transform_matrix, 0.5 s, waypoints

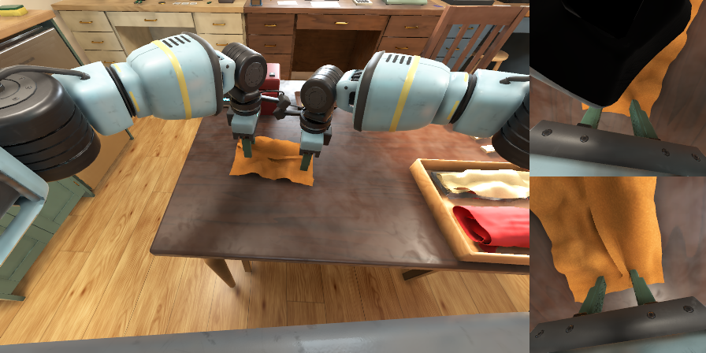R 595 -136 14, 2 1 -100, 97 -22 2, 42. L 624 17 46, 2 0 -100, -98 19 -2, 42. Base. Head -3 52. Camera 223 -4 423, 61 -3 -79, -5 -100 0
right matrix: 0.224 0.974 0.019 0.595 0.975 -0.224 0.005 -0.136 0.010 0.018 -1.000 0.014; gripper: 0.042
left matrix: -0.189 -0.982 0.021 0.624 -0.982 0.189 -0.001 0.017 -0.003 -0.021 -1.000 0.046; gripper: 0.042
base: 0.000 0.000 0.000
head: -0.052 0.908

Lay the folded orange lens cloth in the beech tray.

right matrix: 0.224 0.974 0.025 0.596 0.975 -0.224 0.005 -0.136 0.010 0.023 -1.000 0.009; gripper: 0.041
left matrix: -0.189 -0.982 0.018 0.624 -0.982 0.189 -0.002 0.016 -0.002 -0.018 -1.000 0.044
